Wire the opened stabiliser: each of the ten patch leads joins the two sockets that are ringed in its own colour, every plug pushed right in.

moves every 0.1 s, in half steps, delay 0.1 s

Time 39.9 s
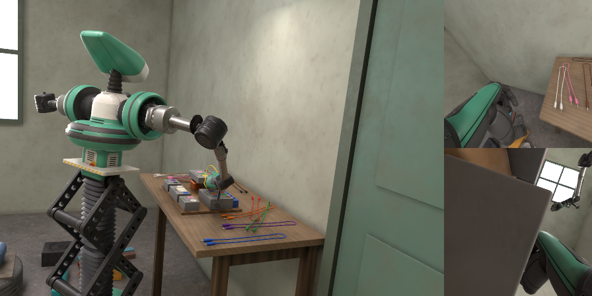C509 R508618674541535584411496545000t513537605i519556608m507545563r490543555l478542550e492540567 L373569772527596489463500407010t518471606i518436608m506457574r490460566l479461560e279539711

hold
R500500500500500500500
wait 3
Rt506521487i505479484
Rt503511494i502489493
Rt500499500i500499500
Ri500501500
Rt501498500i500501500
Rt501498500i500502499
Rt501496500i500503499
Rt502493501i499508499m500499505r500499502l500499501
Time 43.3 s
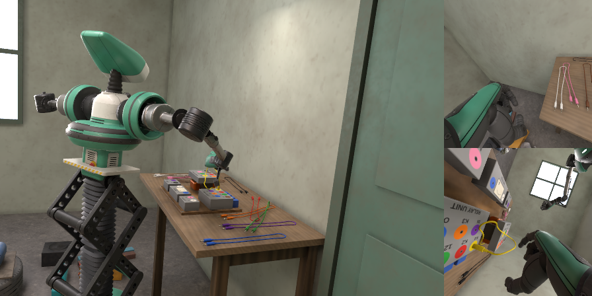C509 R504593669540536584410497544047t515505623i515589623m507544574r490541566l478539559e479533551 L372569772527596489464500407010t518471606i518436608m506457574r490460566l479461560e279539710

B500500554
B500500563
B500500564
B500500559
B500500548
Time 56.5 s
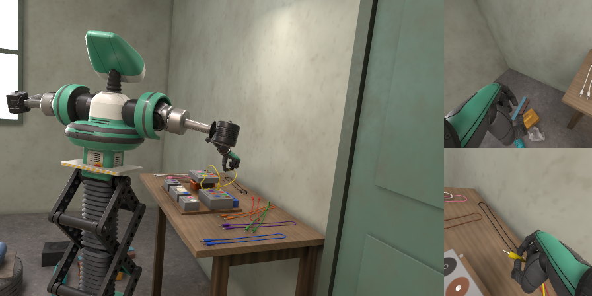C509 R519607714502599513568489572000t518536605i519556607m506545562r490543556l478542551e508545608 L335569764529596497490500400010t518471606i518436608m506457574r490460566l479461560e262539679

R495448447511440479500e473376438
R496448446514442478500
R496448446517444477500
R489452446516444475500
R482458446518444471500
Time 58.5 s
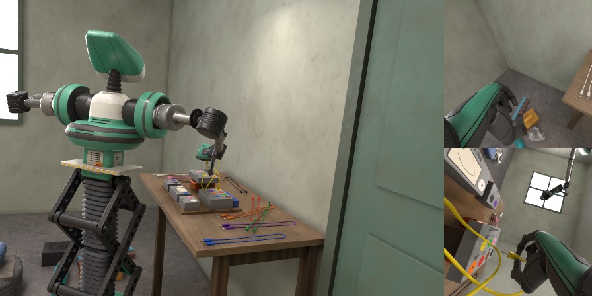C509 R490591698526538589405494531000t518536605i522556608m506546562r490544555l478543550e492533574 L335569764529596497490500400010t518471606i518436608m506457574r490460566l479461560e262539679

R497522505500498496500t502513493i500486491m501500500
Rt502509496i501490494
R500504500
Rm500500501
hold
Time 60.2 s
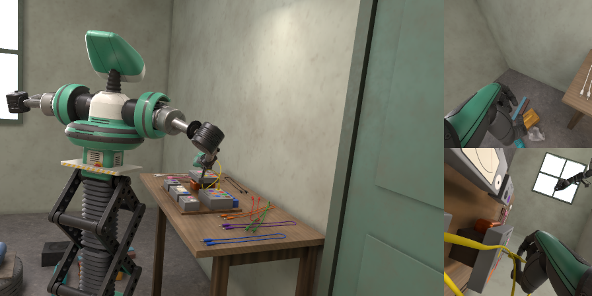C509 R490601699544536583412497548000t518536606i519556608m507545563r490543556l478542551e490547573 L335569764529596497490500400010t518471606i518436608m506457574r490460566l479461560e262539679

R501508498t502513493i503486491
Rt503515492i502484490
Rt503518490i503482487
Rt504520488i505480486
Rt505522486i505478484
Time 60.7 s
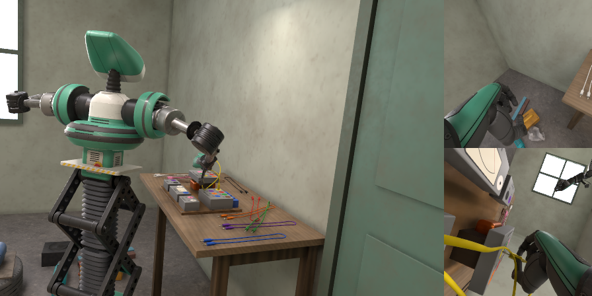C509 R489602700543536583412497548000t516536605i518556608m507545563r490543556l478542551e490547573 L335569764529596497490500400010t518471606i518436608m506457574r490460566l479461560e262539679

Rt505524484i506477481
hold
hold
R503496499i506477482
R503490499
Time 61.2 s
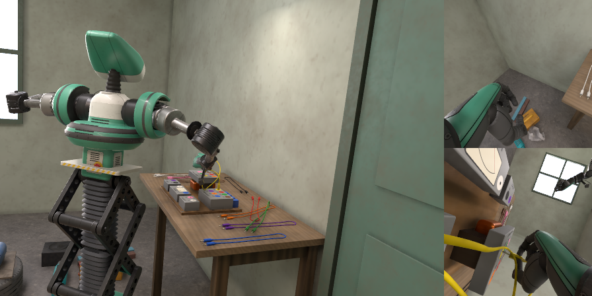C509 R489602700543536583412497548000t515537605i519556608m507545563r490543556l478542551e490547573 L335569764529596497490500400010t518471606i518436608m506457574r490460566l479461560e262539679

R501488498
R500492500t505520487i505479485r500501500
R500496504t504516491i504483489m500501498r500501499l500501499
R500498507t503512494i503487492
R500502504t503511495i503487493m500500499
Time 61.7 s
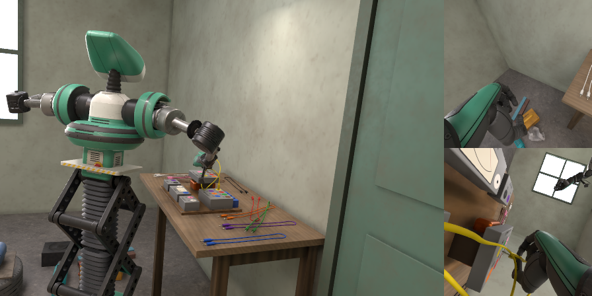C509 R490600700544536583412497548000t516537605i519556608m507545562r490543556l478542551e490546573 L335569764529596497490500400010t518471606i518436608m506457574r490460566l479461560e262539679

R499506502m500500501
R500508500
R500508500
R500508500
R500506500
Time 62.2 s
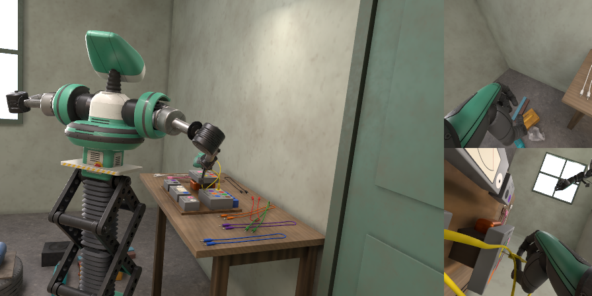C509 R490602700544536583412497548000t517536606i518556609m507546562r490544555l478543550e491547574 L335569764529596497490500400010t518471606i518436608m506457574r490460566l479461560e262539679

hold
hold
hold
R499506497
R500514493
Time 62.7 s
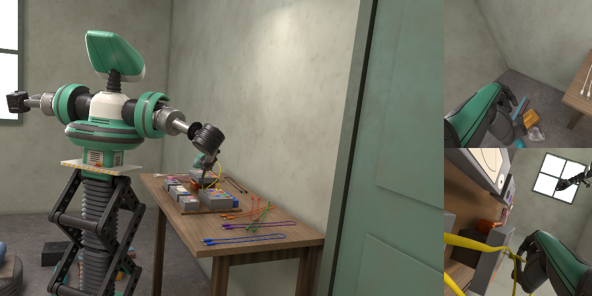C509 R490602700544536583412497548000t517536606i518556609m507546562r490544555l478543550e491548574 L335569764529596497490500400010t518471606i518436608m506457574r490460566l479461560e262539679

R502520494t503513493i503486491r500500501l500499501
R503524495t504516491i504484489
R505526496t504518489i504482487
R506526499t505520488i505480486e508502510
R506530499t506522486i505478484e516490512
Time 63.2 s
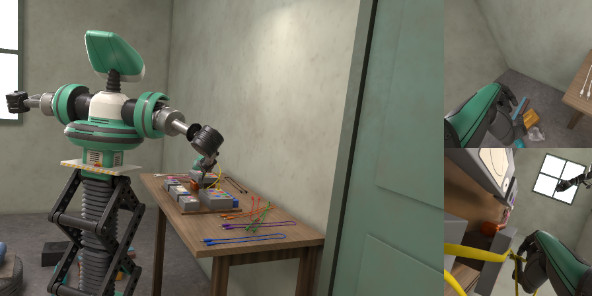C509 R489605700543535583412497547000t514536605i519556608m507546562r490544556l478542551e490550574 L335569764529596497490500400010t518471606i518436608m506457574r490460566l479461560e262539679

R507534497t508524485i506477482e520486520
R507538497e519490522
R506534499t509523485e518492521
R506522499e512494515
R504514498
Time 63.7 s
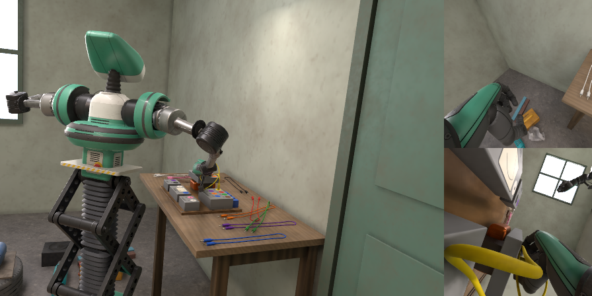C509 R490610699543535583412496547000t513537605i519556607m507546562r490544556l478542551e494546578 L335569764529596497490500400010t518471606i518436608m506457574r490460566l479461560e262539679

R503506499
R503498499
R503496499
hold
hold
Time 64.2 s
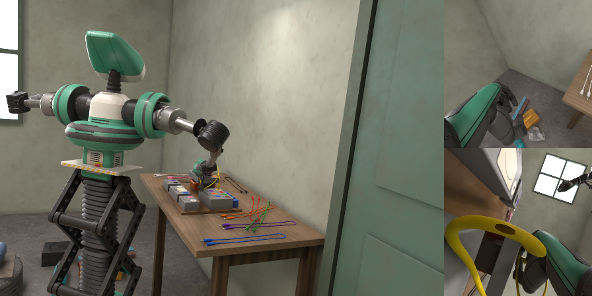C509 R490609699543536583412496548000t515537605i519556607m507546562r490544556l478542551e495545578 L335569764529596497490500400010t518471606i518436608m506457574r490460566l479461560e262539679

hold
R502476501
R502452501
R500438500
R499442497t506522486i505478484
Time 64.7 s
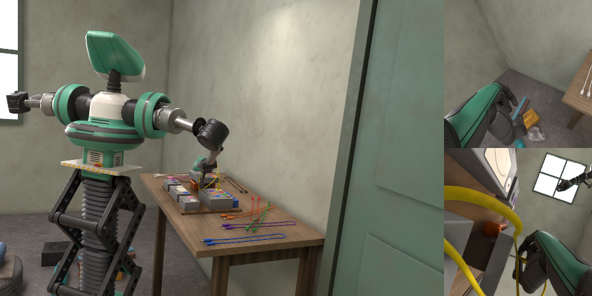C509 R490604700544536583412497548000t515537605i519556607m507546562r490544556l478542551e494543577 L335569764529596497490500400010t518471606i518436608m506457574r490460566l479461560e262539679

R498462499t506518489i504481488m500500499r499500499l500501499
Rt505514492i503485491r499501498
Rt504511495i502488493r500500499
R502500501l501500500
Rm500500501
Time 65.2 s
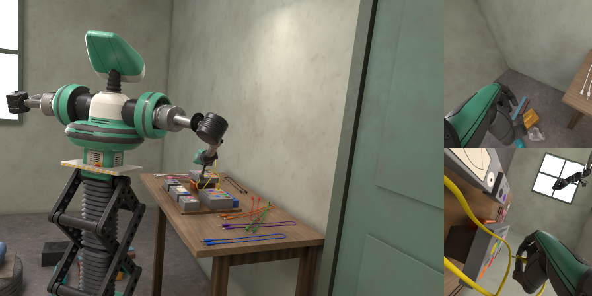C509 R490597699544536583412497548000t515536605i520556608m507546561r490544555l477543550e493538575 L335569764529596497490500400010t518471606i518436608m506457574r490460566l479461560e262539679

hold
hold
R500512500502500504500
R501526503505500508500
R501532503504500509500
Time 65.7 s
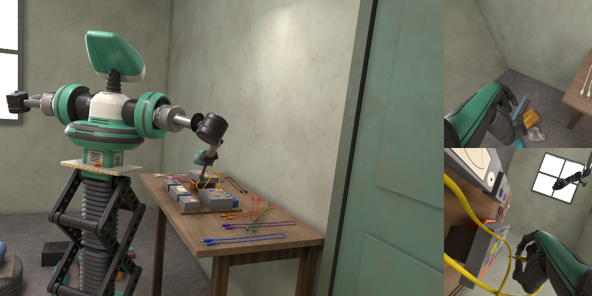C509 R490597699543536583412496548000t514536605i521556608m507546562r490544555l478543550e493538575 L335569764529596497490500400010t518471606i518436608m506457574r490460566l479461560e262539679

R499532502504500509500
R500528500
R498520499
R498516499e509500513
R500510500e511494516
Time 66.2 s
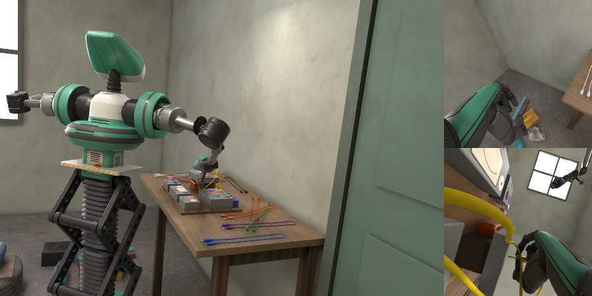C509 R490605700541536584413489548000t514536605i521556608m507546562r490544555l478543550e495542578 L335569764529596497490500400010t518471606i518436608m506457574r490460566l479461560e262539679

R500508500
R500506500
Rr500500501l500499501
R503502499t505513494i501486492
Rt505515492i501484490
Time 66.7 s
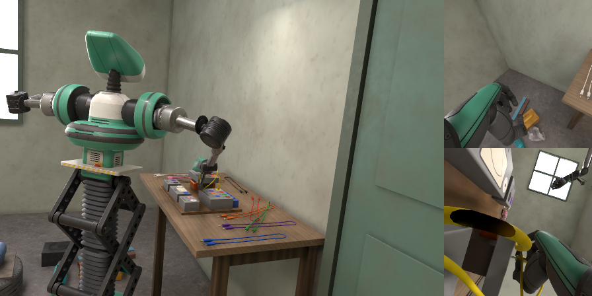C509 R489607700541536584413489548000t514536605i521556608m507546562r490543555l478542550e497541580 L335569764529596497490500400010t518471606i518436608m506457574r490460566l479461560e262539679

Rt506518490i503482488
Rt506520488i505480486
Rt506522486i505478484
Rt507524484i506477482
R500504500
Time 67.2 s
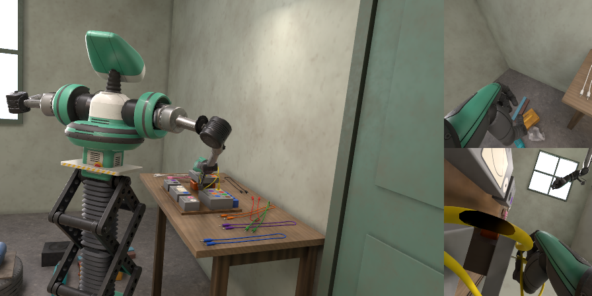C509 R490607700541536584413489548000t514536605i519555608m507546562r490543556l478542551e497541580 L335569764529596497490500400010t518471606i518436608m506457574r490460566l479461560e262539679

Rt507523486i505478484e507492507
R501504498t506519489i504482487
Rt507521487i505480485
Rt507523485i505478483
Rt507524484i505477482
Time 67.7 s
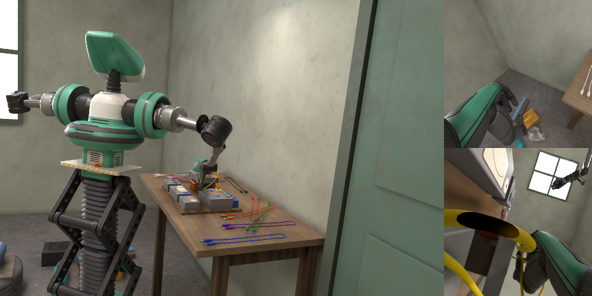C509 R489607700541536584413489548000t514537605i519555608m507546562r490543556l478542551e497540581 L335569764529596497490500400010t518471606i518436608m506457574r490460566l479461560e262539679

hold
hold
R503506499
R503510499
R503514499e510494511
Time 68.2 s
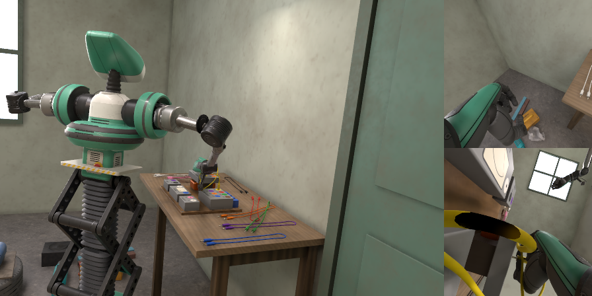C509 R489607700541536584413489548000t513537605i519555608m507546562r490543556l478542551e497540581 L335569764529596497490500400010t518471606i518436608m506457574r490460566l479461560e262539679

R504514498e509494513
R504514498
hold
hold
hold
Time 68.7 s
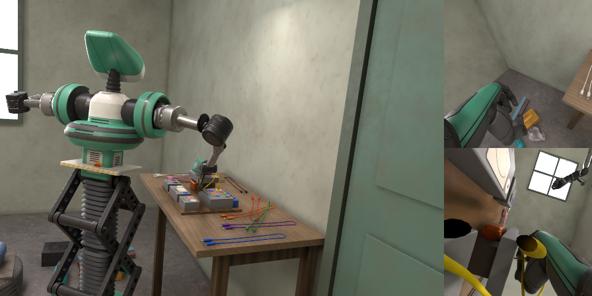C509 R489608700541535584413489547000t511538604i519555608m507546562r490543556l478542551e498540583 L334569764529596497490500400010t518471606i518436608m506457574r490460566l479461560e262539679

hold
R507506497
R506502494
R507500493e501490498
R508502491e503488499
R507506493e505492503
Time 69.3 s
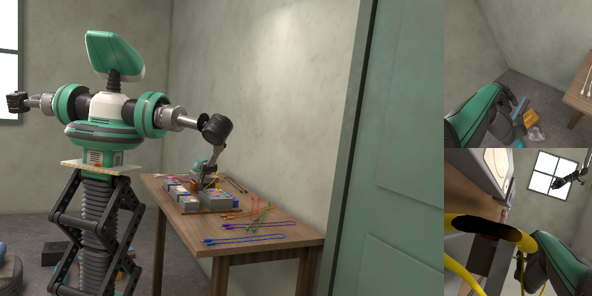C509 R489607700541536584413489548000t512538605i519556608m507546562r490543556l478542551e498539582 L335569764529596497490500400010t518471606i518436608m506457574r490460566l479461560e262539679

R504510493e507496507
R506514494e508496510
R505514496e508496510
Re506498506
R505506496
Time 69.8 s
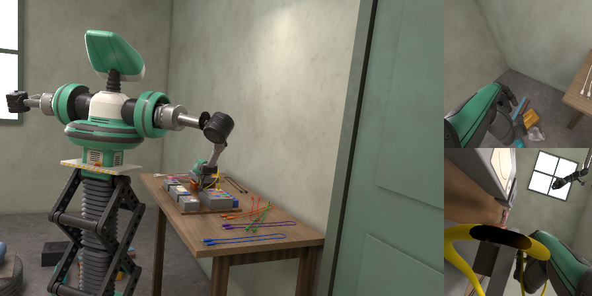C509 R490609699541536584413489548000t513537605i519556608m507546562r490543556l478542551e499537584 L335569764529596497490500400010t518471606i518436608m506457574r490460566l479461560e262538679

hold
hold
hold
hold
R504508498
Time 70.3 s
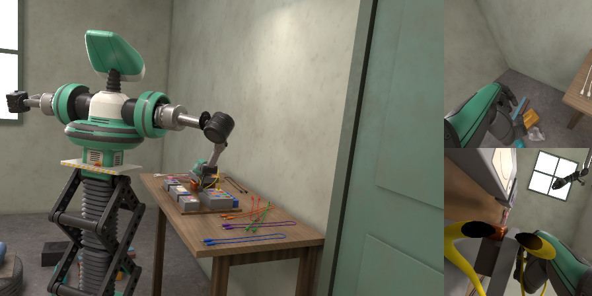C509 R490609699541536584413489548000t513537605i519556608m507546562r490543556l478542551e500537585 L335569764529596497490500400010t518471606i518436608m506457574r490460566l479461560e262538679

R501510498
hold
Rm500499501
Rt507517490i504483488m500499503r500499502l501500501e505494508 Le499500502
Rt506505499i501496496m500498507r500498506l501499503
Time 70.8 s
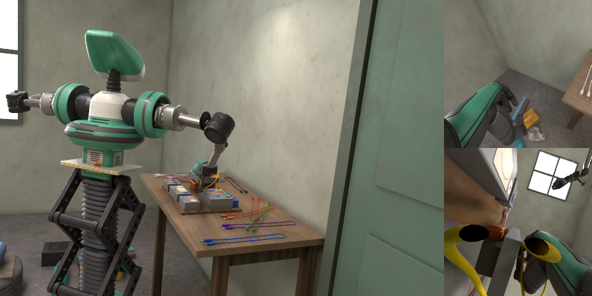C509 R490609699541536584413489548000t513537605i519556608m507545563r490543556l478542551e500538585 L335569764529596497490500400010t518471606i518436608m506457574r490460566l479461560e262538679

Rt505495503i499506500m499499506l501498507
R504506498t505493503i499507500m500498505l500498504
Rt504494502i499507500m500500502r500500502
Rt503495500i500503500m500500502r500500502l500500502
Rt503496500m500501504
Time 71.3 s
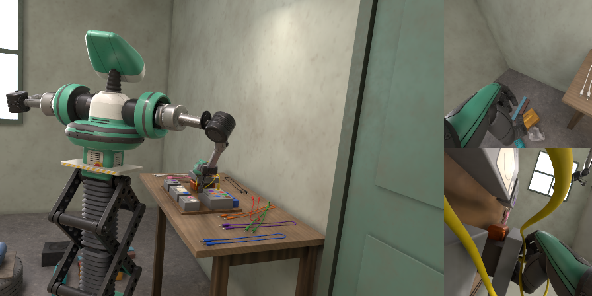C509 R490610699541536584413489547006t517532607i518564608m507543570r490541562l478539556e500537586 L335569764529596497490500400010t518471606i518436608m506457574r490460566l479461560e262538679

Ri500499500r500500502
Rr500500502l501500502
R501500498
R501492498m499500501r500499501
R501480498m499500501
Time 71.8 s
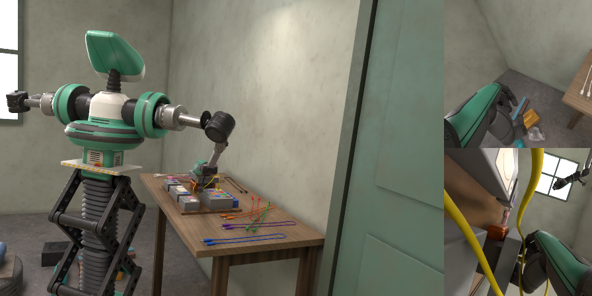C509 R490609699541536584413489548009t518530606i518563608m507544574r490541565l479539560e500537586 L335569764529596497490500400010t518471606i518436608m506457574r490460566l479461560e262538679

R500472500t501500500r500499501
R499472502m500500501
R500484500t499502500
Rt498502500
hold
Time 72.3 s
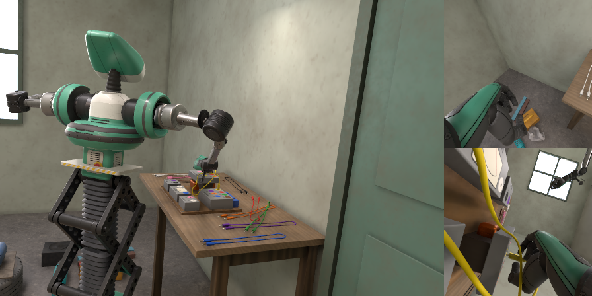C509 R490604699541536584413489548008t519530607i518563608m506543575r490540566l479539560e498535582 L335569764529596497490500400010t518471606i518436608m506457574r490460566l479461560e262538679

Rt499502500i500497500
Rt500504500i501495500
Rt500504500
Ri501495500
Rt500502500i500495500
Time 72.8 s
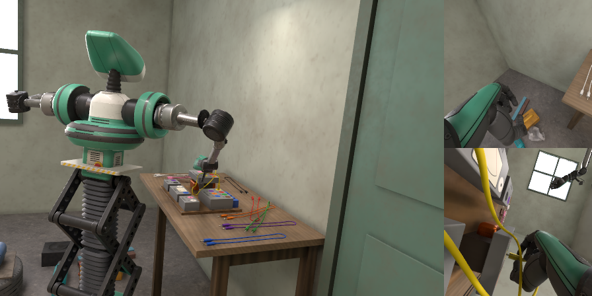C509 R490604699541536584413489548002t518534607i519559608m506543575r490540566l479539560e498535582 L335569764529596497490500400010t518471606i518436608m506457574r490460566l479461560e262538679

Rt500502498i500496498m500500499r500500499l500500499
Rt501512492i502488491m500500497r500500497l500500498
Rt503521486i505481485l500500497
Rt503522485i505480485m500500497r500500497
Rt504523485i505479486m500500497r500500497l501501497
